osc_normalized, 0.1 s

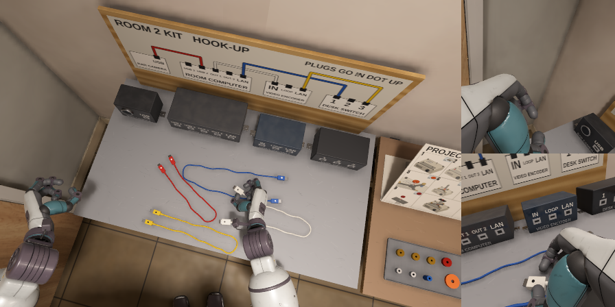R 579 -280 5, 51 47 -72, 68 -73 1, 15, tips 24 34 133, 26 83 135, 8 55 93. L 600 239 279, 60 -40 -69, -55 -84 0, 14, tips 24 -34 134, 26 -82 136, 9 -55 93. Base. Camera 395 -221 1160, 28 -3 -96, -10 -100 0

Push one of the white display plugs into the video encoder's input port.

[0.000, 0.000, 0.000, 0.000, 0.000, 0.000, 0.81, 0.000, 0.015, -0.003, 0.003, -0.016, -0.004, 0.001, -0.003, -0.013, 0.000, 0.000, 0.000, 0.000, 0.000, 0.000, 0.77, 0.000, 0.000, 0.000, 0.000, 0.000, 0.000, 0.000, 0.000, 0.000, 0.000, 0.000, 0.000]
